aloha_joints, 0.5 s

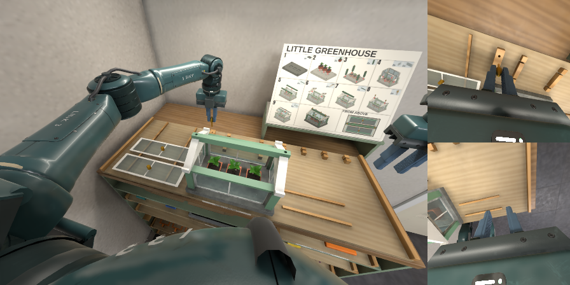R joints 105 65 -93 106 -82 98 -139, 430 -322 206, 0 0 -100, 0 -100 0, 32. L joints 89 20 -89 52 -91 89 -144, 615 175 119, 1 0 -100, 7 -100 0, 13. Torso joints 409. Base. Camera 108 22 491, 69 20 -70, 27 -96 0
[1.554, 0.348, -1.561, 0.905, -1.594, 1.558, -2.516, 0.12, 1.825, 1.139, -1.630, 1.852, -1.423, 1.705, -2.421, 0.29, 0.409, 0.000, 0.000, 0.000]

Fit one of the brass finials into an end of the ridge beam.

[1.704, 0.589, -1.501, 1.460, -1.482, 1.727, -1.488, 0.00, 1.827, 1.139, -1.629, 1.853, -1.422, 1.707, -2.420, 0.29, 0.408, 0.000, 0.000, 0.000]
